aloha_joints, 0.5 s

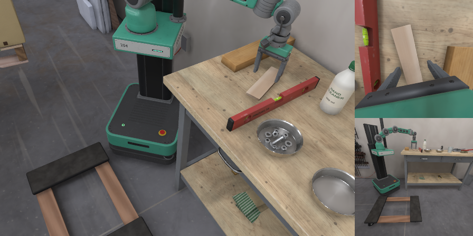R joints -68 51 8 42 0 79 95, 298 601 939, 0 0 -100, -44 -90 0, 84. Torso joints 501. Camera 1275 422 1669, -66 -12 -74, -22 98 4
[-1.193, 0.894, 0.135, 0.738, -0.005, 1.372, 1.654, 0.76, 0.501]

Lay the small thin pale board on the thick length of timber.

[-1.198, 0.986, 0.111, 0.665, -0.006, 1.379, 1.661, 0.40, 0.501]
